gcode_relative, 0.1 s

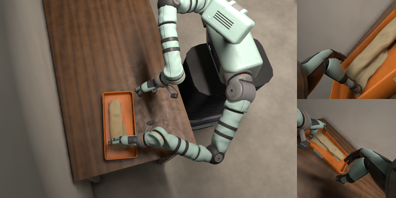R 520 138 157, 0 0 -100, 99 -14 0, 46, tips 12 10 105, 18 68 106, 3 69 105. L 677 305 36, 40 -6 -91, -90 13 -41, 81, tips 13 11 103, 18 -89 104, 3 -90 105. Base. Camera 713 525 1234, -17 -31 -93, -97 24 9

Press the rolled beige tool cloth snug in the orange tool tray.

T1 G91 G1 X-0.4 Y-0.1 Z0.2
T2 G91 G1 X0.4 Y0.2 Z-0.4
